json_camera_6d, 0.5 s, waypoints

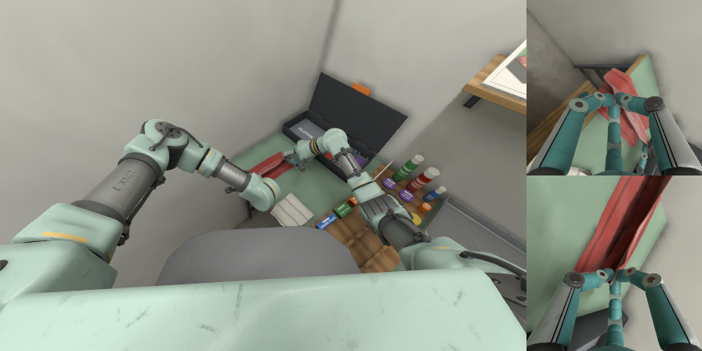R 108 -80 822, -59 18 79, -48 -86 -16, 0, tips 0 -8 144, 6 6 143, -5 5 142. L -59 35 743, -26 -8 96, -52 -83 -21, 0, tips 0 9 145, 5 -5 144, -5 -3 143. Base. Head -3 56. Camera 1492, 0 -55 -83
{"right": {"position": [0.108, -0.080, 0.822], "rotation": [-0.650, 0.473, -0.595, -0.480, -0.862, -0.161], "gripper": 0.000, "thumb": [0.000, -0.008, 0.144], "index": [0.006, 0.006, 0.143], "middle": [-0.005, 0.005, 0.142]}, "left": {"position": [-0.059, 0.035, 0.743], "rotation": [-0.813, 0.554, -0.178, -0.519, -0.829, -0.207], "gripper": 0.000, "thumb": [0.000, 0.009, 0.145], "index": [0.005, -0.005, 0.144], "middle": [-0.005, -0.003, 0.143]}, "base": [0.000, 0.000, 0.000], "head": [-0.052, 0.979]}

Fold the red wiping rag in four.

{"right": {"position": [0.099, -0.111, 0.801], "rotation": [-0.661, 0.475, -0.580, -0.509, -0.852, -0.118], "gripper": 0.019, "thumb": [0.000, 0.012, 0.130], "index": [-0.018, -0.011, 0.122], "middle": [0.017, -0.009, 0.123]}, "left": {"position": [-0.071, -0.002, 0.717], "rotation": [-0.809, 0.555, -0.195, -0.536, -0.832, -0.144], "gripper": 0.026, "thumb": [0.000, -0.014, 0.130], "index": [-0.022, 0.012, 0.120], "middle": [0.021, 0.012, 0.121]}, "base": [0.000, 0.000, 0.000], "head": [-0.052, 0.979]}
